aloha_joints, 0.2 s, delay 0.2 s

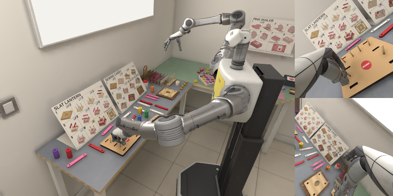R joints 41 141 -56 110 -39 41 160, 413 -534 1217, 0 0 -100, 100 0 0, 104, tips 9 -10 133, 25 112 135, 7 113 135, -11 113 131. L joints 76 62 -95 92 -125 27 -129, 672 216 852, 9 -4 -99, -92 37 -10, 0, tips 18 -41 122, 19 -58 123, 7 -48 68, -12 -44 64. Torso joints 727. Base. Camera 384 1064 1720, 12 -84 -52, -99 -16 2
[1.318, 1.075, -1.655, 1.609, -2.182, 0.470, -2.254, 0.00, 0.018, -0.041, 0.122, 0.019, -0.058, 0.123, 0.007, -0.048, 0.068, -0.012, -0.044, 0.064, 0.717, 2.460, -0.983, 1.922, -0.684, 0.713, 2.785, 1.00, 0.009, -0.010, 0.133, 0.025, 0.112, 0.135, 0.007, 0.113, 0.135, -0.011, 0.113, 0.131, 0.727, 0.000, 0.000, 0.000]

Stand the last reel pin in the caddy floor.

[1.303, 1.066, -1.651, 1.597, -2.199, 0.464, -2.248, 0.00, 0.018, -0.047, 0.119, 0.020, -0.052, 0.121, 0.007, -0.048, 0.068, -0.012, -0.044, 0.064, 0.717, 2.460, -0.983, 1.922, -0.684, 0.713, 2.785, 1.00, 0.009, -0.010, 0.133, 0.025, 0.112, 0.135, 0.007, 0.113, 0.135, -0.011, 0.113, 0.131, 0.727, 0.000, 0.000, 0.000]
